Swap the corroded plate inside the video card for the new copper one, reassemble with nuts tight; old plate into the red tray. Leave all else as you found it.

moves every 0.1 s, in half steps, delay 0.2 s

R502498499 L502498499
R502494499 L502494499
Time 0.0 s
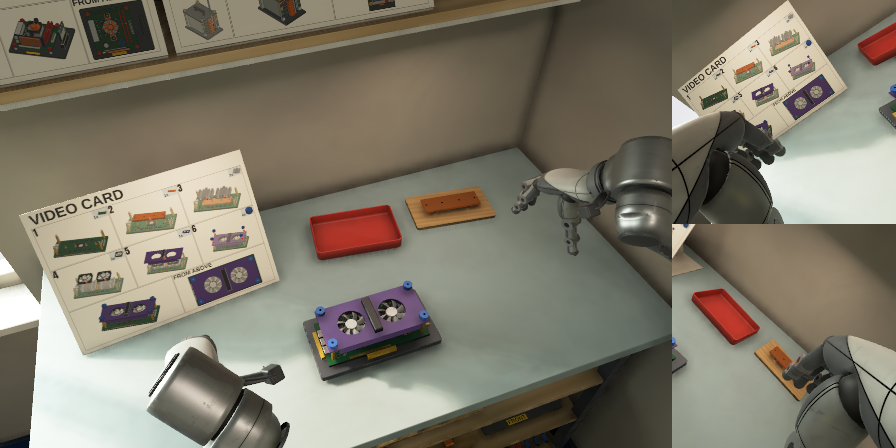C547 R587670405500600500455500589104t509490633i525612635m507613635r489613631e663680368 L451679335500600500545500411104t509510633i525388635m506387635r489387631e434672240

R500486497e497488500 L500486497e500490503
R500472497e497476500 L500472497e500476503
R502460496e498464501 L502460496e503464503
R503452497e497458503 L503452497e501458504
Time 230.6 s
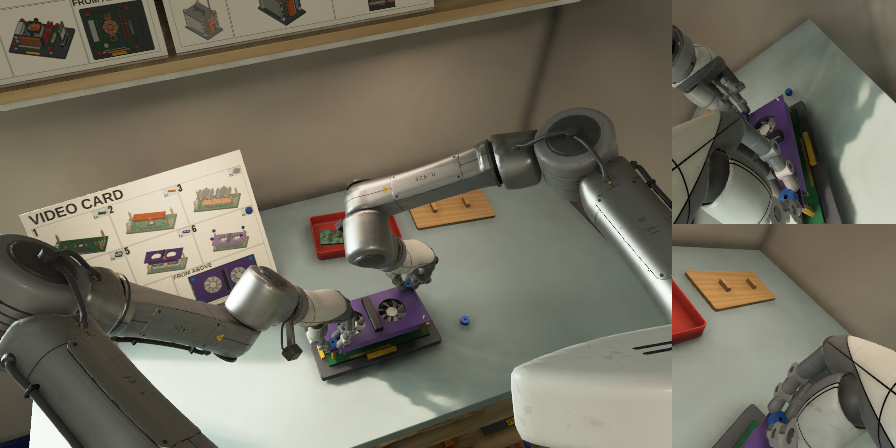C547 R530710407500600500591500542008t517539634i526563635m507563635r489546560e581620389 L493711374500600501409500459007t517461633i525438634m506436634r489455561e423602321

R504498499500616500500t500501500i501500500m499500500r501499500 L503498500497618500500t500501500i500501500m499501500r500501501e559550566
R504498499500590500500t500500499 L503498500498590501500i500501500m499500500r500501501e550542552
R504498499500542500500i500501500m500501500 L504498502497542503500i500500499
Rt500500499 Lt500500499i500500499m500499499
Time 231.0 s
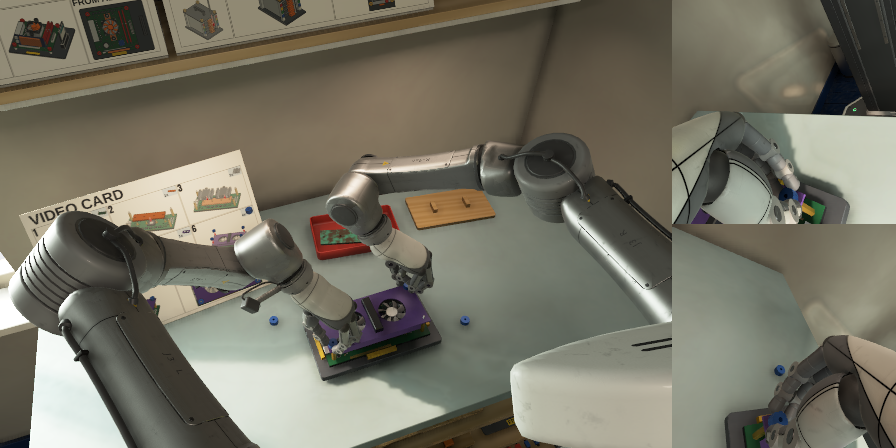C547 R530710407500600500589500454010t517538634i526564635m507564635r489547560e578629388 L492710374501600501411500546009t517461633i525437635m506435635r489454561e433607333

Ri500502500m501501500 Lt500501500i500499500
R500498497501474502500t499496500i500505500m500505500r500499501 L503496497500472500500t500503500i500496500m500496500
R500498497500426503500t499494500i500505500m500505500r500498505 L503496497500424500500t499503500m500496500
R498496494500394500500t499494501r500499507 L501496494500394500500m500498500
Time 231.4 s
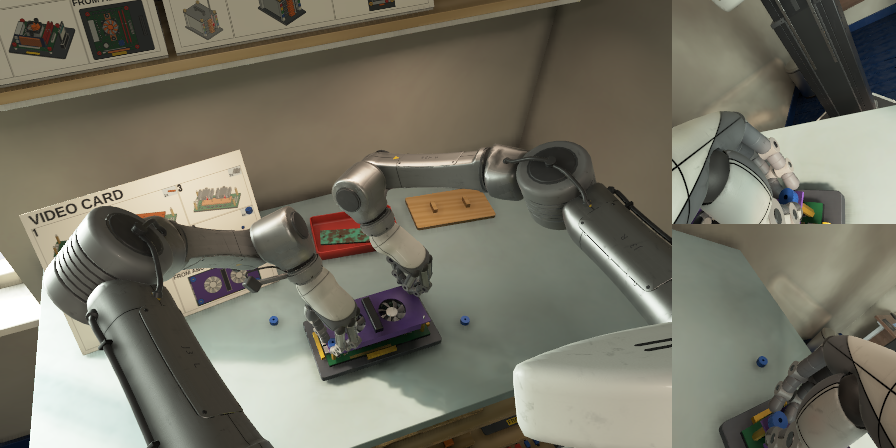C547 R530710407501600500579499439013t516536633i526565635m507565635r490546560e579632388 L492710374500600500421500562012t516463633i526436634m506434634r489455561e437609336

R499494493502384499500t499497501i499501501r500500507 L499496493502382499500t500502500r500500501
R501496494500382500500r500499506 L501496494502380499500t500502501i500498501m501500501r500501505
R505496496500382500500 L505496496502382499500t500502501i500498501m501499501r500501506
R506498498500382500500e528440500 L507496499503382500500t500502501i500498501r500501506
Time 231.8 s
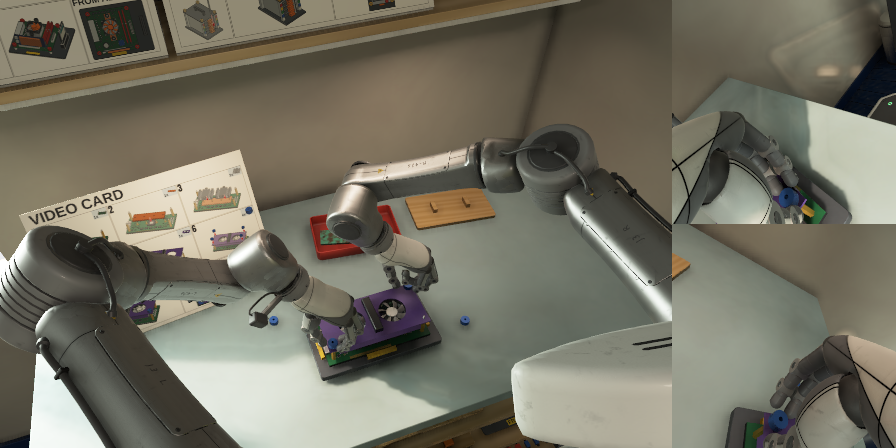C547 R530710407500600500600500504024t515530634i526570635m507570635r490544567e578622388 L492710374499600499400499496018t516466633i526432634m506431634r489455562e425606325

R506498498500384500500r500500501 L506496501503380500500r500501505e507486502
R503496497500384500500 L504496499503380500500i500499500m500499500e500524510
R503496497501384502500i500501500 L502500496501382502500r500500502e499560521
R503498497501382502500 L501502494500382503500
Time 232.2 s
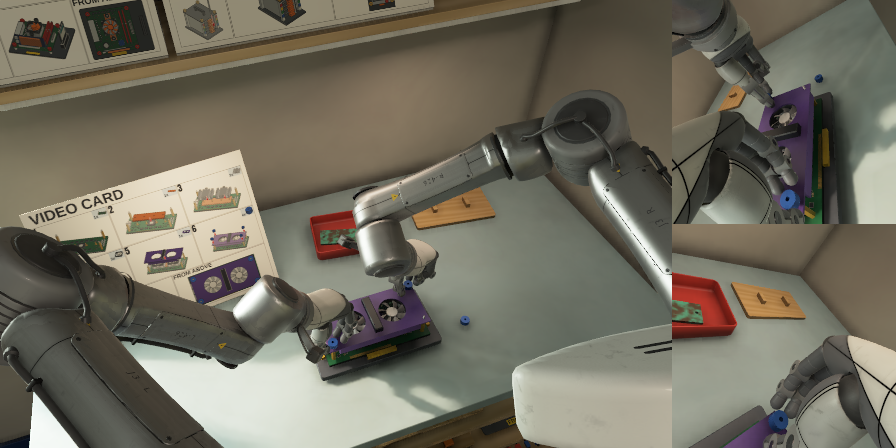C547 R530710406500600499558500581024t515530635i525570636m507570635r490543571e584609388 L493710374501600499441500419022t515469634i526430635m507430635r489456569e423600320

R506498498498382501500 L502500496500382503500r500500501e562538571
R507498499498386501500t501505500i500495500m500498501 L506500498501382504500t500497500i500503500m500503500e581520581
R507500499498388504500t501506500m500496501e556468490 L507500499501384504500t501495500i500504500m500504500
R506498501498410504500t501506500i500494500m500495500 L506500498499410506500i500504500m500504500
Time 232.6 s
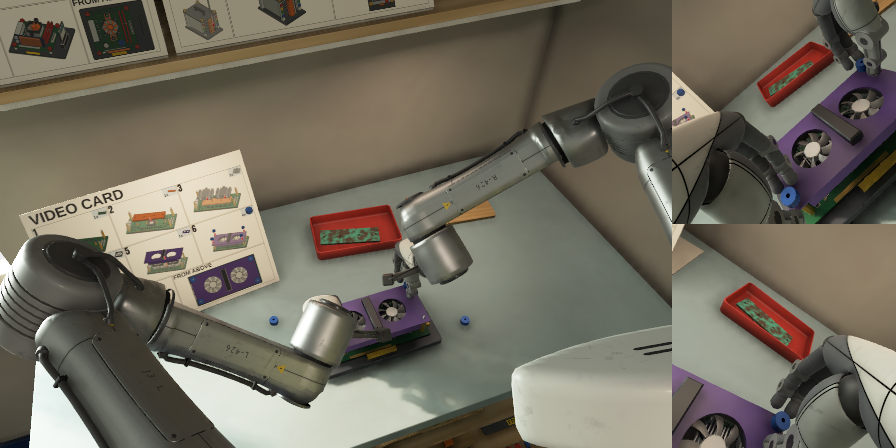C547 R530710406502600500473501596024t515530635i525571636m507570635r490543571e601601388 L493710374502600499526498403023t515469634i526430635m507429635r489457571e428610328

R501494502500454503500t500503499i500498499m500498499 L502498496499454506500t501496500i500504500m500505500
R499496498t501509497i499494498m500496498r500500499 Lt500496499i500502499m500502499r500500499
Rt502517493i499490496m500492496r500500497 Lt501487496i499505498m500507497r500500497
Rt502519493i499490497m500492496 Lt502479492i498509497m499510495
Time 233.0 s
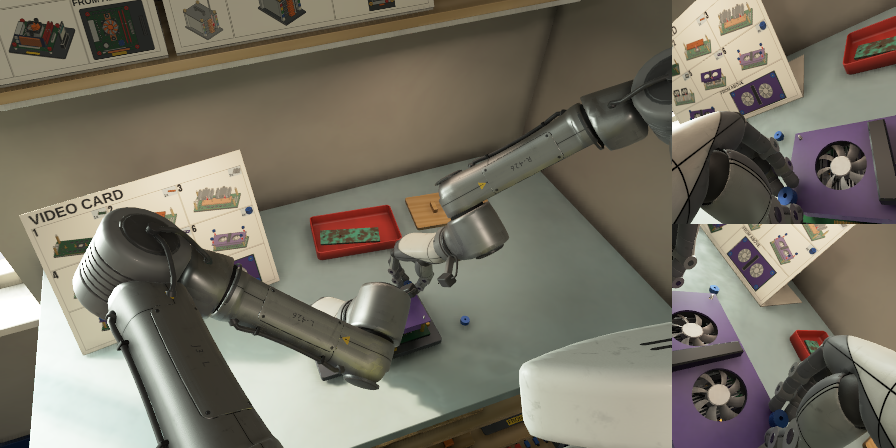C547 R531710406501600500421501561013t516537634i525566636m507566635r490543571e607594386 L494710374501600500578499438014t516464634i526434635m507433636r489457571e440613339

Rt501515495i499492497r500500497 Lt501485495i499507498m499508497r500500497
Rt501515495i498492497r500500497 Lt501486495i499509498m500509497r500500497
R499496498t501514495r500500497 Lt501485495i499510497r500500497
Rt501515494r500500497 Lt501484494i498510497m500510496r500500497
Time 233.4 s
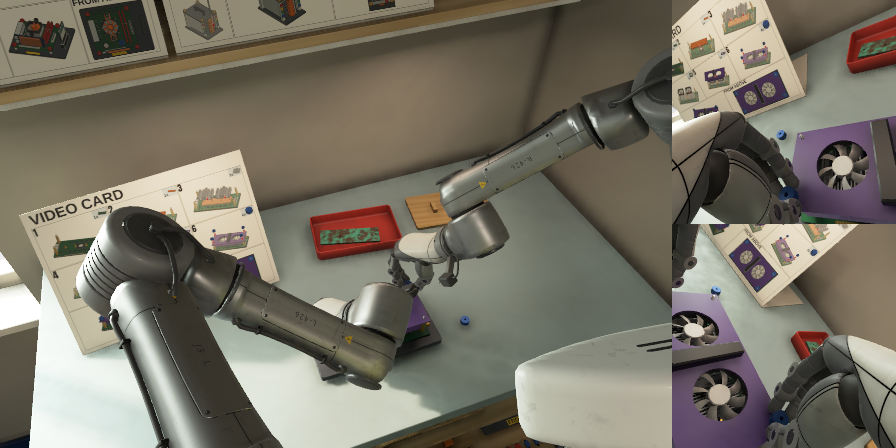C547 R531710406501600500421501561008t517540633i526564635m507565634r490543568e608594386 L494710374500600500579500438008t517460633i525435635m506435635r489457568e441613340

Rt501515494r500501497 Lt501484494i498509497r500499497
Rt501515495r500501497 Lt501485495i498508497m499509496r500499497
Rt501515495 L500498497t500486495m500508497r500499497
R499496496500506500500t501515495r499501498 L500498497500504500500t500487496i498507498m500507497
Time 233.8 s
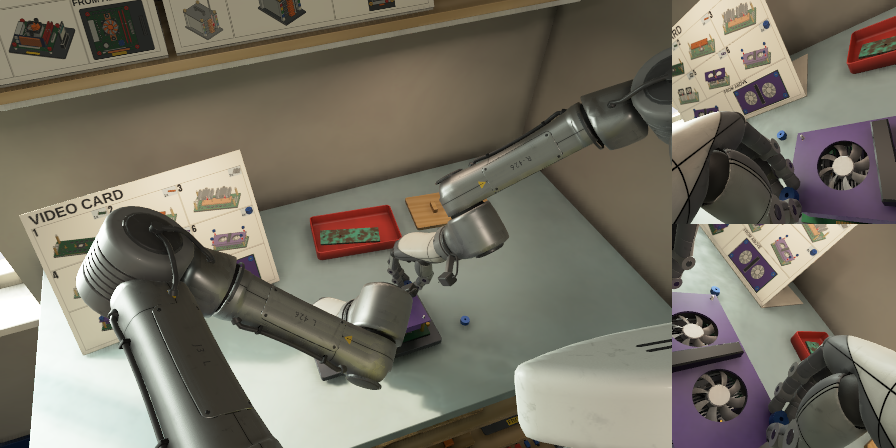C547 R531710406501600500421501561008t517540633i526564635m507564634r490544564e608594386 L493710374500600500579500438008t517460633i526437635m507435635r489456564e441613340

R499498496500542500500t501515494 L500498497500542500500t500488496r500499498e475490482
R499498496500586500500t501518493i498491497m499492497r500501499 L499498498500586497500t500488496i499506498
R497496497500610500500t501520491i498489496m499491496r500502499e454544514 L497498497500610497500t500488496m500506497r500498499e422484432
R495496497502618499500t502522490i498487495m499489495 L497498497502616499500t500488496e422480426
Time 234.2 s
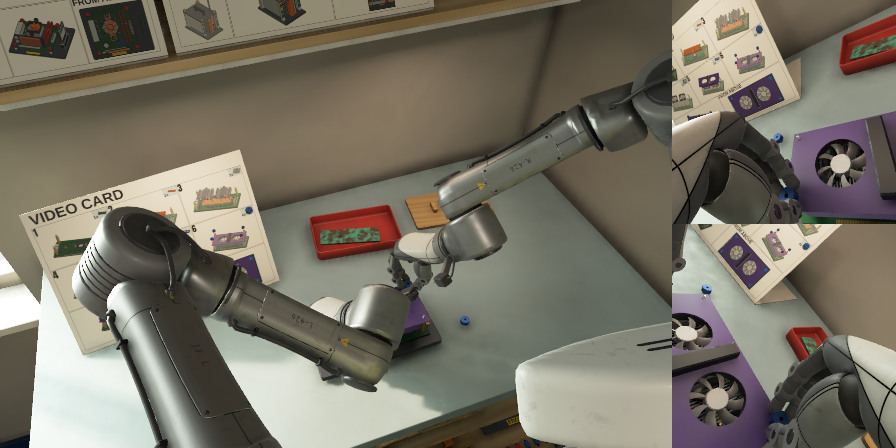C547 R531710406501600499430501571008t517540633i526564635m507564634r489545561e608597387 L493710374499600499570500429008t517461634i525437635m507435635r489455561e439612338

R496496498503618497500t501522491 L497498497502618499500t500488496i499505498m500505498
R499496498502618499500t501522491 L499498498500620497500t500488496e447478435
R500496500502618499500t501522491i497488496 L499498498500620497500t500487496
R500496500500618497500t501522491m500489495 L500498500500618497500t500486495m500506498
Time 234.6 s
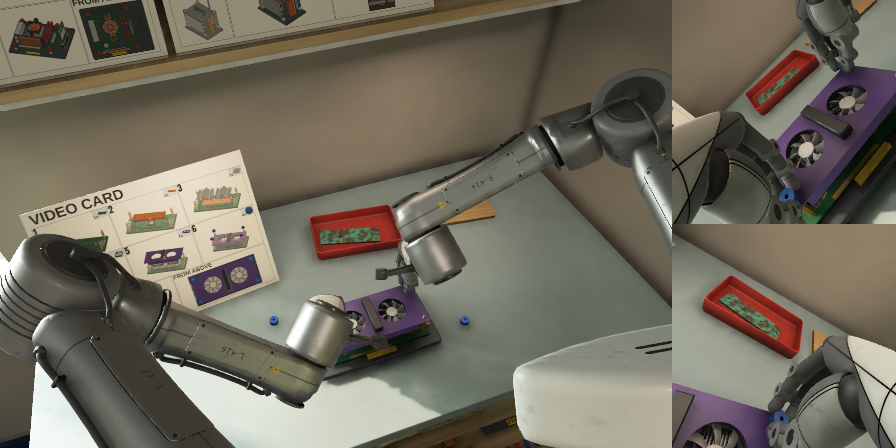C547 R530710406500600499508501600007t517540633i526563634m506564634r489547560e596605389 L493710374499600499492499400009t517461634i525437635m507436635r489453560e424608324

R501496502500620497500t501521492i497489496m500490496 L500498500500618497500t500486495i499506498
R503496500502618499500t501519493i498489496 L501498502499618498500t500486495
R503496500500618500500t500517494i498490496m500491496 L501498502497616500500t500486495e550502555
R504496499500618500500t500513495i499492497m500493497 L504496502499618498500t500488496i499505498e548530559
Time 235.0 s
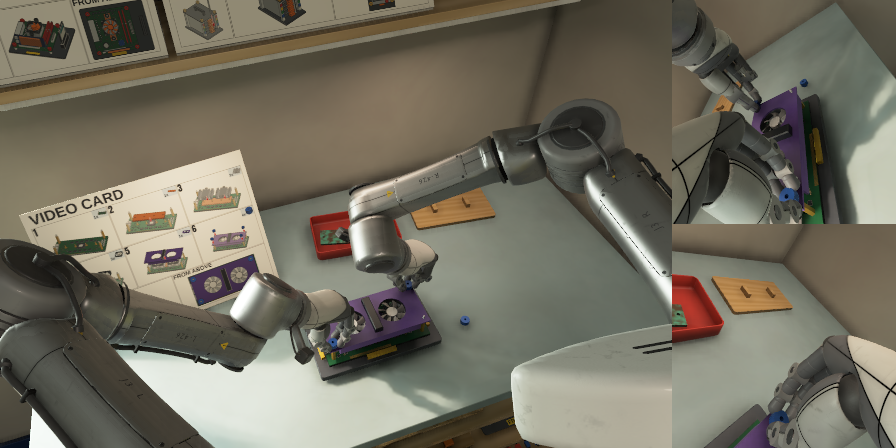C547 R530710407500600500584500555007t517541633i525563635m506564634r489547560e581616388 L492710374499600501416500445008t517461634i526437635m507436635r489453560e422602319

R504496499500616500500t500506498i499497499m500497499 L504498502497618500500t500495498i499502499m500502499e546554560
R504498499500614500500t500500499i499500500m500500499 L503498500498614501500t500499500i500499500m500499500
R504498499498576501500i499501500m500501500 L503498500497576503500t500501500
R503496497498528501500t500499500 L506498501497530503500m500499500
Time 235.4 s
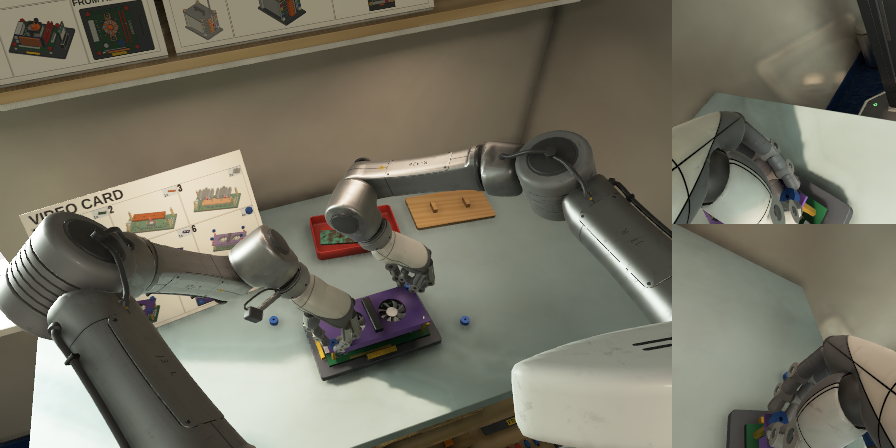C547 R530710407500600500595500469008t517540633i526564635m506564635r489547560e578628388 L492710374501600501405500531009t517462634i526437635m507436635r489453560e431606330

Ri500501500 Lt500501500i500499500
R499496496500496500500t500499500i500502500m500502500 L500496497500496500500t500501500i500498500m500497500
R500498497500458500500t499495500i500505500m500505500r500499502 L502496499500460500500t499504500i500495500m500496500
R502498496501412502500t499493500i500506500r500497506 L503498497500412500500i500497500
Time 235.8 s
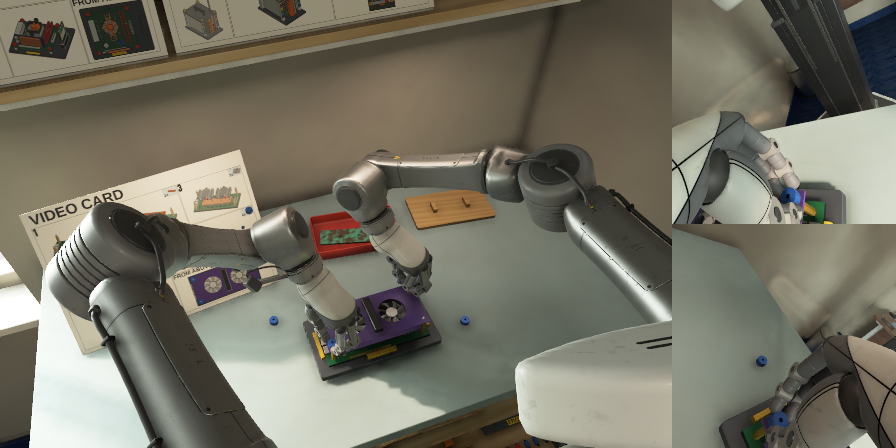C547 R530710407500600500579500438012t516537633i525566635m506566635r489547560e579633388 L492710375500600500421500562013t516464634i526435635m507434635r489453560e437608336

R501496494501388502500t499495501i500503500r500497507 L501498494500388500500i500498500r500501502
R499494493502382499500m501500500r500498507 L499496493502382499500t500502500i500499500m500499500r500502505
R502496496502382499500m501500500r500499505e507442499 L501496494502380499500r500503507
R504498499500382500500 L505496496502382499500i500498500r500502507
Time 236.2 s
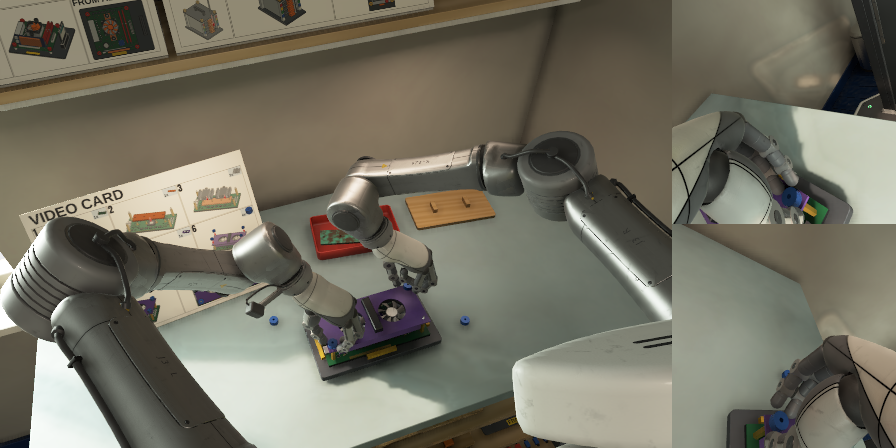C547 R530710407499600499599501488023t515532634i525571635m506571635r489544566e578626388 L493710375499600499401499512020t516467634i526431635m507430635r489454561e428606328

R506498498500382500500r500500502 L506498498502382499500t500501500r500501505
R506498498500384500500t500499500 L504498499503382500500r500500504e503500503
R504496499500384500500 L504496499503382500500e501528514
R503496497501382502500 L503498495501380502500
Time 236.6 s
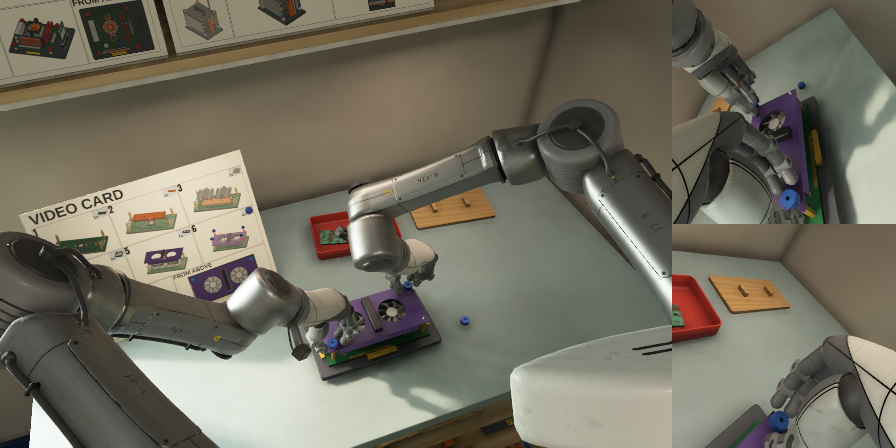C547 R530710406500600499570500571023t515531634i525571635m507571635r489543571e584613389 L493710374501600499429499430023t515469634i526430635m507430635r489457569e422601320

R505498496500382503500e584462499 L502502493500380503500
R506498498500382503500t500501500m500499500 L505502496501382504500i500499501m500501500e574522579
R507498499500382503500t501505500i500496500m500496500 L506500501499382506500t501497501i500503501m500505500
R507500499498386501500 L506500501499386506500i500504500e585520570
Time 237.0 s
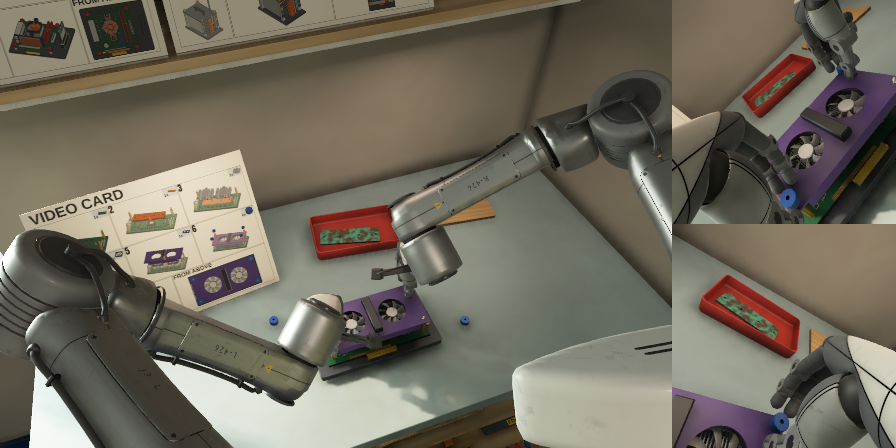C547 R530710406501600500489501599024t515530634i525571635m507571635r489543571e599603389 L493710374502600499511499401023t515469634i526429635m507429635r489456571e427607327

R504498499500424503500t501505500i500495500m500495500 L505500496501424504500t501496500i500506500m500505500
R500494500501472504500t500501500i500499500m500499500 L501498494501470504500i500502499m500501499
Rt501509498i499496499m499496499r500500499 Lt501490497i499505499m499505498r500500498
R500498497498500501500t502519493i499491497m499491496r500500497 Lt502482494i498508497m499510496r500500497
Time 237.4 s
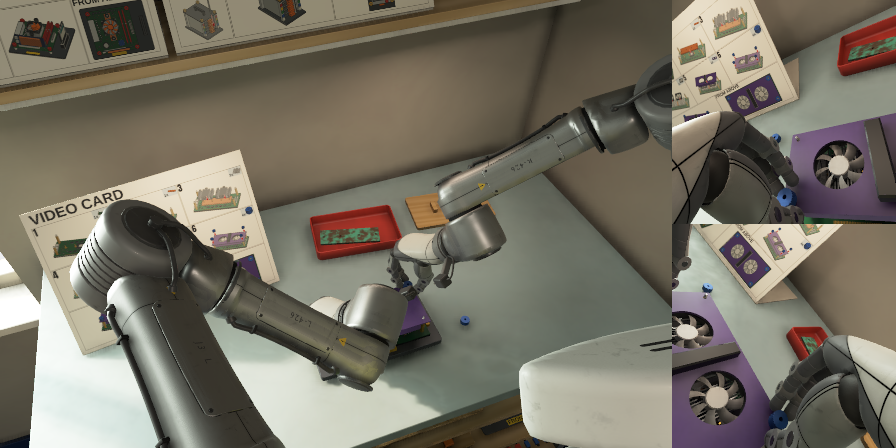C547 R531710406501600500422501563015t516535634i525567635m507566635r489543571e609596387 L494710374501600500577499436017t516466635i526433636m507433636r489456571e441611340

Rt503527489i498486495m499487494 L503498497t502478491i498511496m499512495r500500497
Rt502525490r500500497 Lt501486495i499508497m500508496r500500497
R499498498500504500500t502524490r500500497 L502496499500504500500t501485495i499509497m500509496r500500497
R499498496500538500500t502523490r500500497e502526509 L500496500500538500500t501485495m500510496r500500497
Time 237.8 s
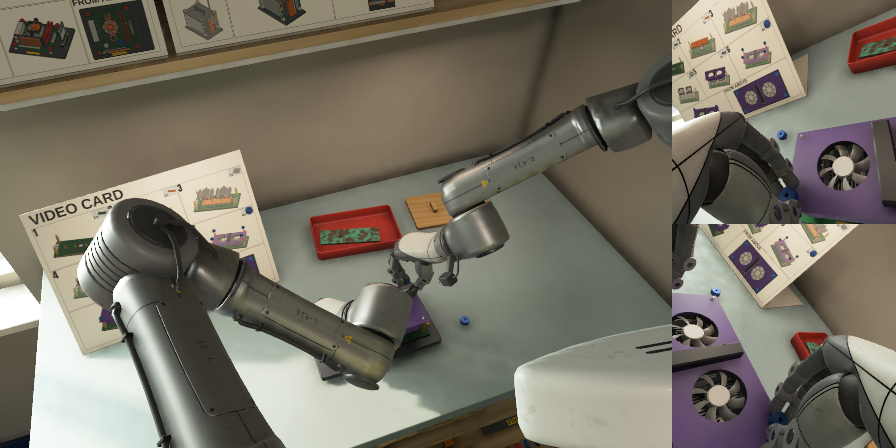C547 R531710406500600500421500561008t517540633i525564635m506563634r489543569e610596387 L493711374500600500579500439008t517460633i525436635m506435635r489456569e443611341

R499498496500584500500t502521492i498490497m500491496r500501497 L499498498500582500500t501484494r500500497e444486460
R496498495500610500500t501519493i498491497r500501497 L499498496500608497500t501482493r500499497
R495498497502616499500t501517494m500492497r500501497e421536510 L499498496500616497500t501479492i498508497m499512495r500499497e417484426
R496498498500618497500t500514494i499493497m500494497r500501497 L496498495500618497500t501478491i498508497m499513494r500499497
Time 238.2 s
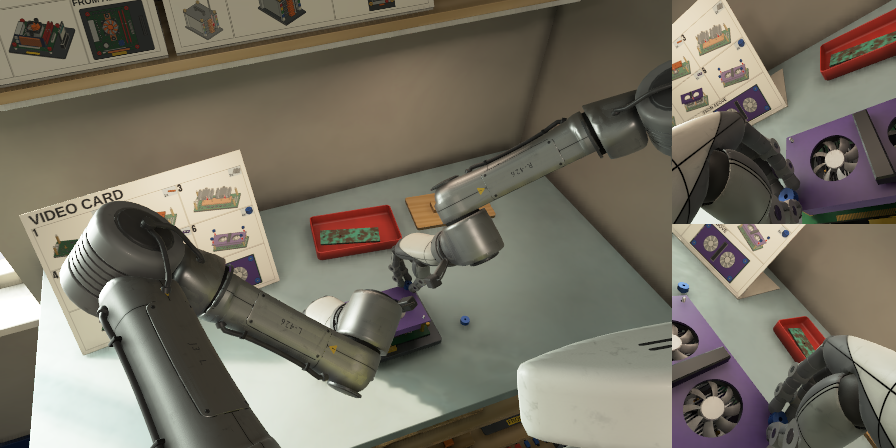C547 R531710406500600499444501583007t517540633i525564635m506563634r489544565e610601388 L493710374499600499556500417008t517461633i526437634m507436635r489456565e437609336

R499498498500618497500t500512496i499494498m500495498 L497498497500618497500t501479491m500512494e431496425
R499498498502618499500t500510496i499495498r500501498 L499498498500618497500t501479492r500499499
R500498500502618499500t500514495i499494498m500494497r500501499 L497496500500618497500t501480493i499507498m500512495r499498499
R502498499499618498500t500516495i499493498m500492497r500501499 L500496500500618497500t501481493
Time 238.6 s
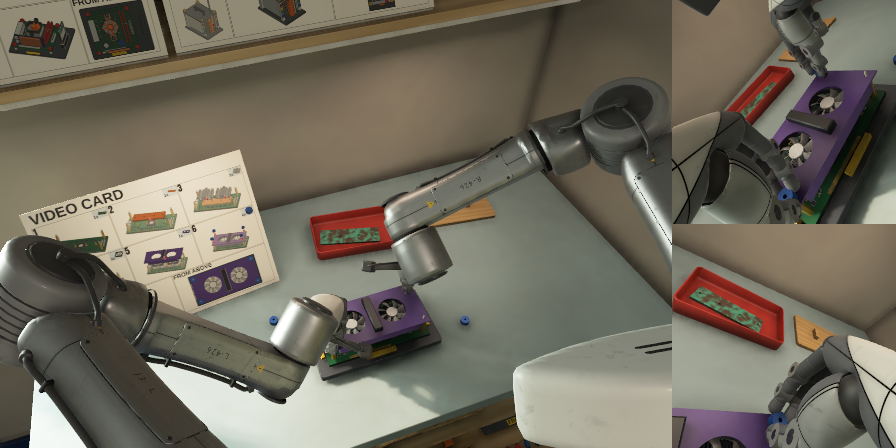C547 R530710406500600499528501596008t517539633i526564635m506563634r489545561e593608390 L493711374499600499472499404007t517460633i525439634m506436635r489455561e422606321

R502498499499618498500t501518494i498492498m500491496 L501496502499618498500t500482493i499506498m500511495e533488535
R502500499500618497500t501518493i498492497m499489495 L501498502499618498500t500485494i499504498m500509496
R504500499500618500500t500514495i498493498m499491496e467548494 L501496502497618500500t500489496i499501499m500506497e548526559
R504500499500616500500t500506498i499497499m500495498 L504496502497616500500t500495499i500501500m500503499
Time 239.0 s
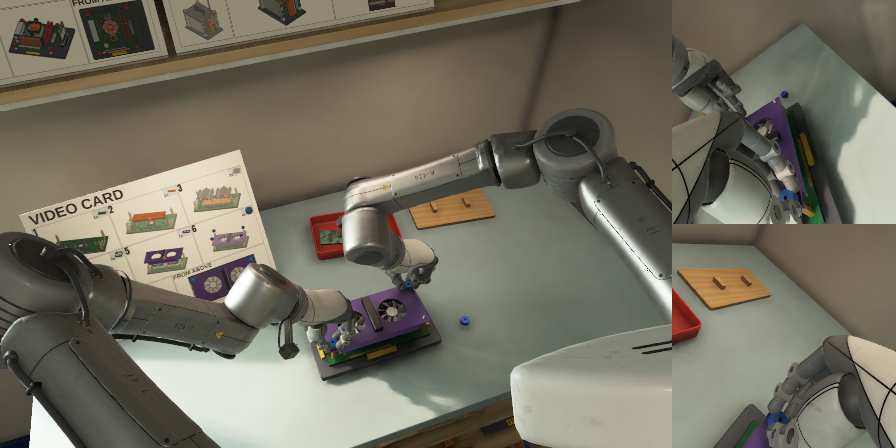C547 R530710407500600500593500538007t517540633i526563635m507565635r489546560e581620389 L493710374500600501407500463007t517461634i525440634m506436635r489453560e423602321

R504498499500616500500t500499500i500501500m501500500e497548500 L504498502497614500500t500501500m500499500e561546566
R505500496500582500500 L504498499496582501500i500503499e546542547
R501498494500532500500t500499500i501504501m500499500 L503498497497534503500t500501500i499502499m500498500
R498498494501506502500m499500499 Lm500498500
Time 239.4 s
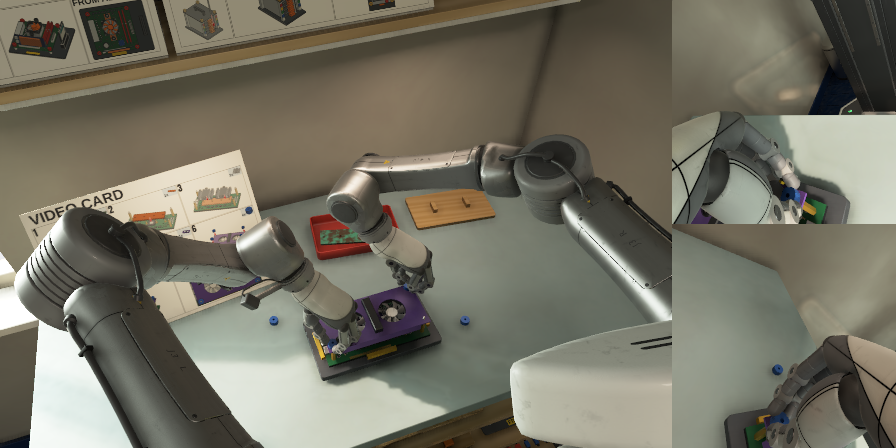C547 R530710408501600500587499451008t517539633i525561634m507567636r489546560e578630388 L492710375501600501413500549009t517462634i526436635m506437634r488453560e434607333

R499498496t500499500i500503500m499501499 L500496497500498500500t500500499i499500499m500497500
R500498497500464500500t499495500i500505500m500504500r500499502 L502496499500464500500t499504500i500496500m500494501r500501502
R500498497498416501500t499493500i500506500r500499505 L502498499500416500500t499505500i500493500r500502505
R499496496500390500500i500504500r500497507 L501498494500388500500i500493500r500501506
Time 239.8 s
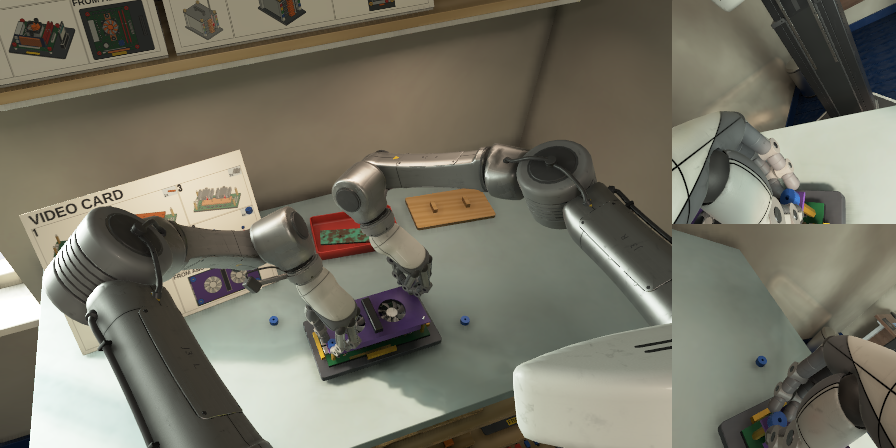C547 R530710407500600500579500439013t516537634i526565635m507567635r489546560e579631388 L492710374500600500421500561013t516465634i525436634m506434635r488453560e436609336

R501494494502382499500r500498507 L499496493500382500500i500497501r501501506
R502494496500382500500r500499506 L502494496502382499500r501501505
R504498499500382500500t500500501m500499500r500500504 L506496498502380499500t500500501i500498501m500501500r500502505
R506498498500380500500t501503501i500497501m500495500 L507498499502380499500t501496500i500501500m500505500r500501503
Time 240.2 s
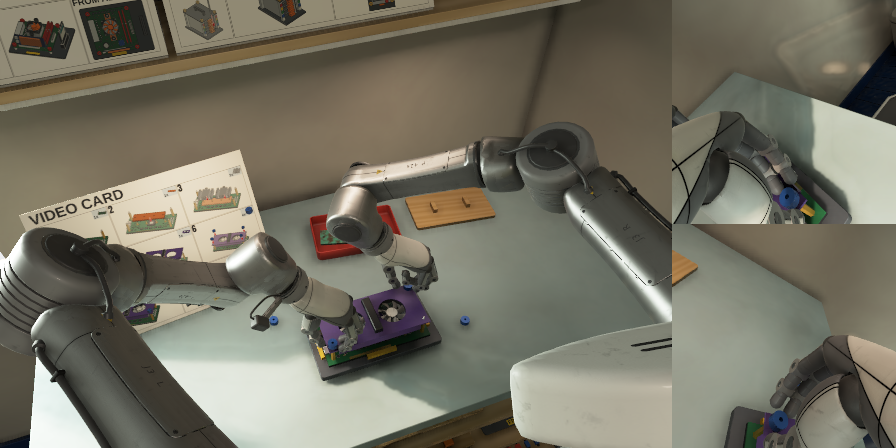C547 R530710406500600500600500508024t515531634i526570635m507571636r489543567e577621388 L492710374499600499400499492024t515469634i525429635m506430636r489455566e425606324

R506498498500384500500m500494500 L504498499503384500500t501495500i500505500e504494502
R505498496501418502500t501505500i500495500m500495500 L502498496504418502500t501495500m500505500
R502498496501466502500t500503499i499498499m499498499 L499500493503464503500t500501500i500505500
Rt501510497i499495498m499495497r500500499 Lt500497499i500502499m500503499
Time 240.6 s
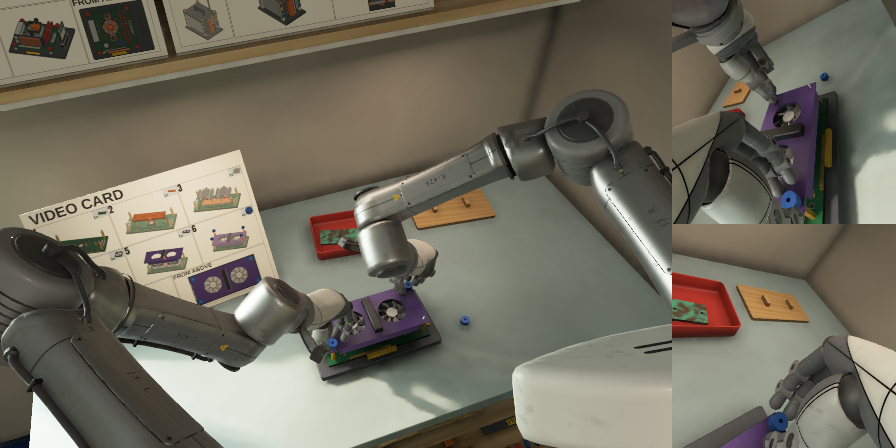C547 R530710406501600499555500583019t516533635i526569636m507567636r489543571e585609388 L493710374501600499444500417019t516467634i526430636m506433636r489457571e423600320

R500498500500500500500t502518494i498491497m499491496r500500497 L499500498t501488496i499505498m500507497r500500498
Rt502521492i498490497m500489495 Lt502477492i498509496m500511494r500500497
Rt501516494i499493498m500491496r500500497 Lt502480493m500511495r500500497
Rt501516494r500500497 L503498497500500500500t501485495i499507498m500509496r500500497
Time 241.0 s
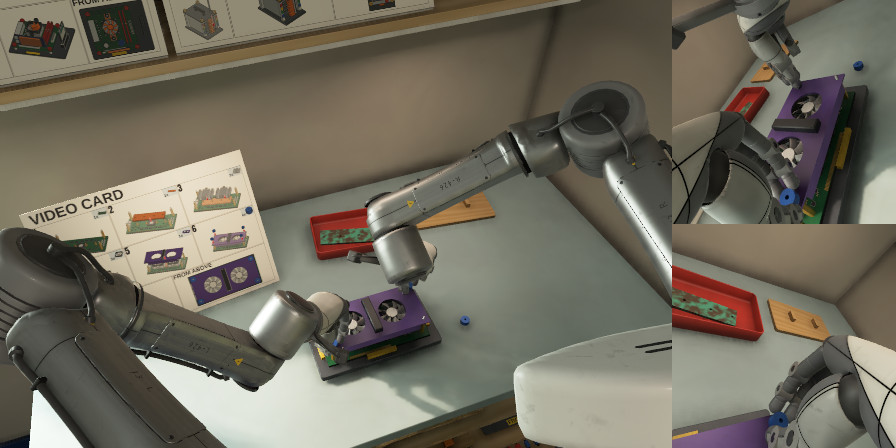C547 R530710406500600500542500591010t517538633i525564634m506564635r489543570e588608389 L493710374500600500458500409011t516463633i525436635m506436635r489456571e423601321

Rt501515495r500500497 Lt501486495r500500497
R503498500t501516495r500501497 L506496498t501485494r500500497
Rt501516495r500501497 Lt501483494m499510496r500499497
Rt501516494r500501497 Lt501481493i499508497m499511495r500499497
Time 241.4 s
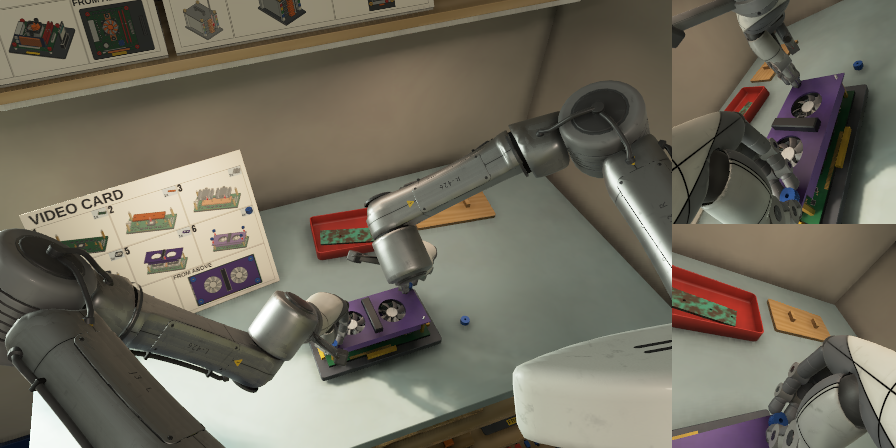C547 R530710406500600500542500591009t517539633i525563635m507564635r489543566e588608389 L493710374500600500458500409008t517461633i525437634m507436635r489456566e423601321

Rt501515494r500501497 Lt502478491i498510496m499512494r500499497
Rt501514495i499494498m499492497 Lt501478491r500499497
R503498497500514500500t500514495r500501498 L504498499500516500500t501478492m500512495
R503498500500560500500t501515495r500501499e465524498 L504496499500560500500t501478492r500499499
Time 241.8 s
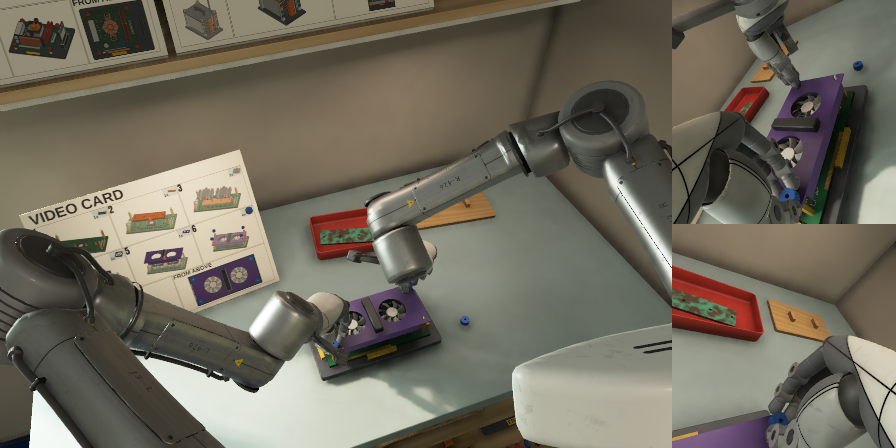C547 R530710406500600500542500591009t517539633i525563634m507564635r489545562e588608389 L493710374500600500458500409007t517461633i525437634m506437635r489455563e423601321

R501498502500600500500t501517494i499493498m500491496 L503496500500600500500t501478492r500499499
R501498502500614500500t501520492i498492497m500491496r500501500 L500498500500616500500t501480492i499508497m500510495
R501498502500616500500t501521492m500490495 L502498499499618498500t501483493i500506498m500509496
R506498501500618500500t501520493m500487495 L503498500499620498500t500486495i500505499m500507497
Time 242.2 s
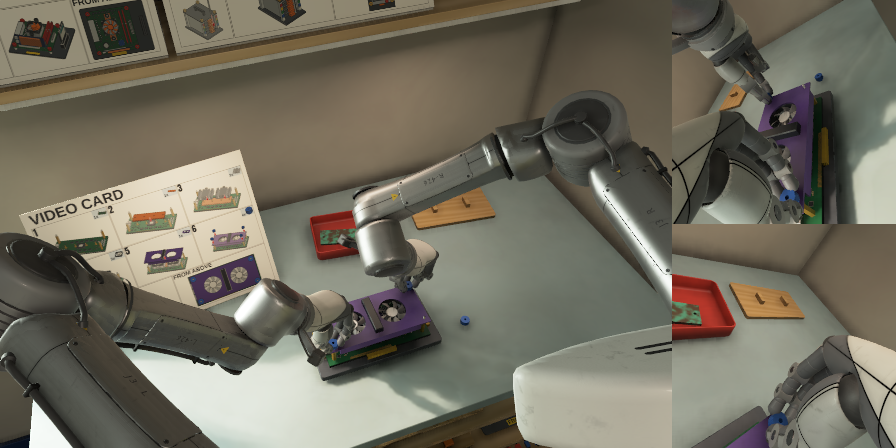C547 R530710406500600500575500566007t517539633i526562634m506563635r489546560e582612388 L493710374500600500425500434008t517462634i524437634m507437635r489454560e422601320

R506500498500618500500t500517494i499496499m499485494 L503498500498620501500t500487496
R505500496500618500500t500516494i500498500 L504498499498618501500t500487496m500504498
R505500493498604501500t500511496m499489496 L505496496497604500500t500492498i499505499m500502499
R502498493498558501500t500501499i500501500m501497499 L503496495498560501500t500498499i500502499m500498500
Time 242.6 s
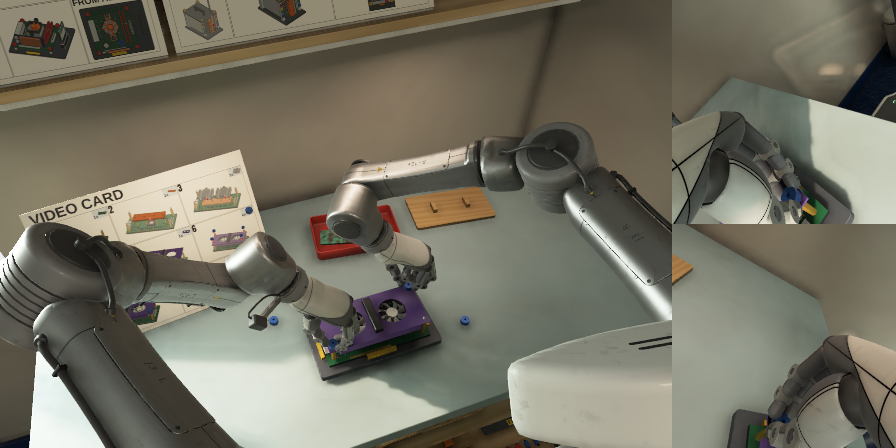C547 R530710408500600500598500482006t517541633i525558633m507567636r489547560e577625388 L492710375500600501402500518008t517461633i526436635m507439634r489454560e429606328

R501496494500518500500t500499500i500502500m501501500 L502494493t500501500i500501499m500496501
Rt500499500i500503500 L499494493498502501500
Rm500501499 Lt500500499i500499500m500497501
Rt500499500i500502500
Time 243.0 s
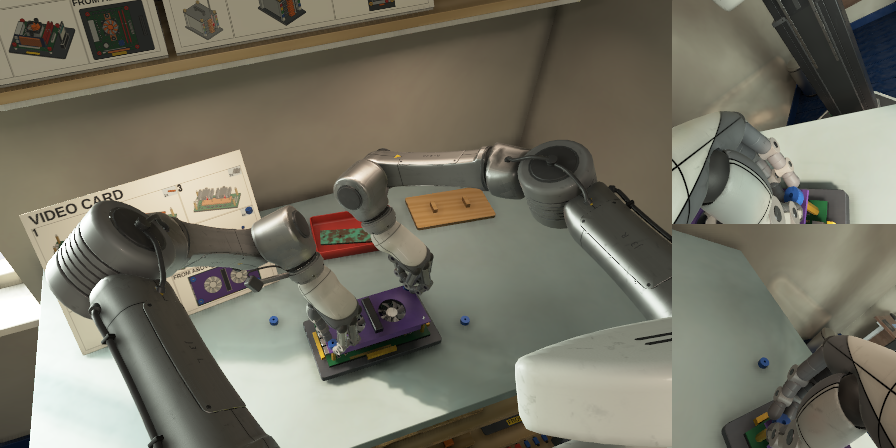C547 R531710408501600500579499438007t517539633i525558633m507568637r489547560e579631388 L493710375500600500421500561010t516464634i526435635m507440634r489454560e437608336

Rt499497500i500505501m500504500 Lt500502499i500496500m500495500
R501498494t498490500i500512501m500506500r500498504 Lt499507500i500492500m500490500r500502504
Rt498490501i500517502m500506500r500497507 Lt498510501i500492501m500489501r500501506
Rr500497507 Lt499507501r500501507
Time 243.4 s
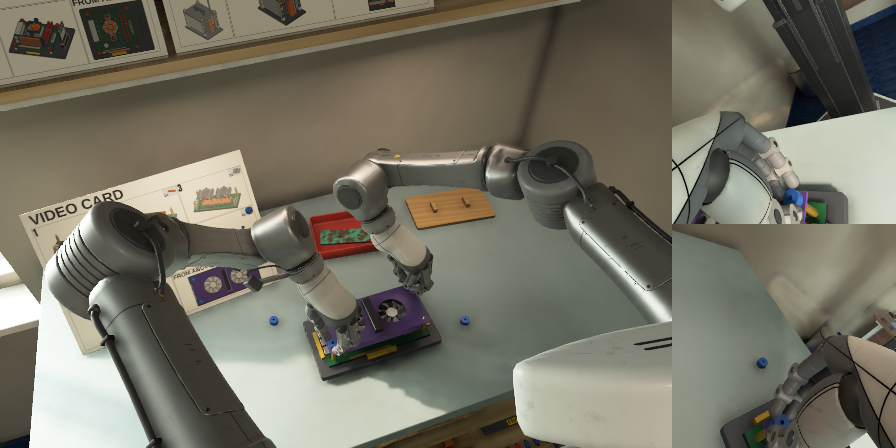C547 R530710408501600500578499438011t517538633i525561633m507569636r489547560e579632388 L493710374500600500421500561014t516465633i526433635m507436634r489454560e437608336

Rt499496501i501504501r500499506 Li500498500r500501506
R502500499r500500504 L499500498r500501505
Rt500499500
Ri500499500
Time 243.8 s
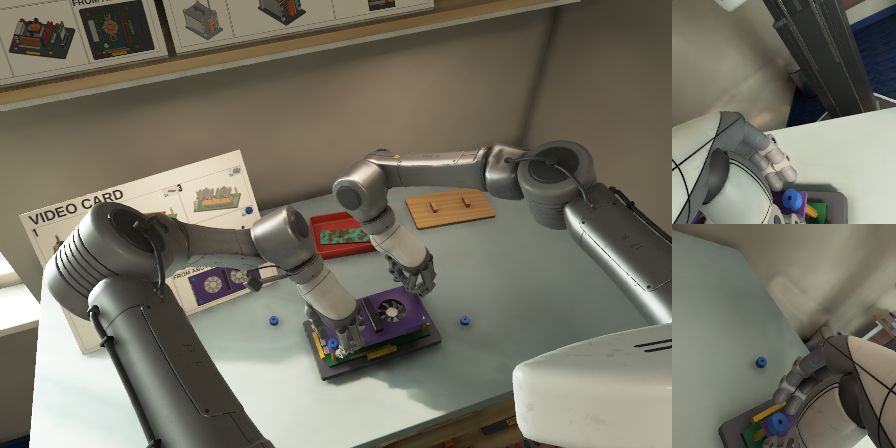C547 R530710407501600500579499438032t515528634i525577635m507575636r489543568e579631388 L493710374500600500421500561032t515473634i526426636m507426635r489456568e437608336

Rr500500501 Lr500500501
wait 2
R503490497 L502486499
R503476497 L502472499
R511464494500494500500 L488462507500494500500
